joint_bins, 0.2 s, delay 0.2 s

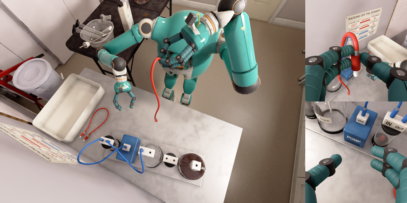R joints 58 62 -23 124 60 -82 116, 527 -185 245, 65 27 -71, 52 -84 15, 44, tips 0 -31 146, 12 30 147, -12 31 147. L joints 108 43 -13 103 71 -98 124, 449 28 628, 68 -63 -37, -68 -74 0, 8, tips 0 13 145, 12 -11 146, -12 -13 147. Torso joints 470. Base. Camera 746 148 1006, -35 -24 -90, -37 92 -10

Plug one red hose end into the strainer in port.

121 105 116 144 82 122 157 90 128 128 128 128 128 128 128 128 128 128 128 128 128 128 128 128 0 128 128 128 128 128 128 128 128 128 128 128 128 128
